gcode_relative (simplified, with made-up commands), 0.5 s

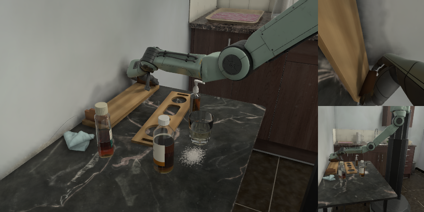R 264 -768 41, -60 -44 -67, 59 -81 0, 61, tips 19 2 149, 19 110 150, 8 55 76, -14 51 67. Base. Camera 743 317 548, -40 -79 -47, -89 45 0

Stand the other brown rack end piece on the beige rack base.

G91 G1 X0.3 Y0.1 Z-2.9 A0.0 B0.0 C0.0 S46.2
M100 (thumb) -2.4 -20.7 4.8
M100 (index) -2.5 20.5 4.9
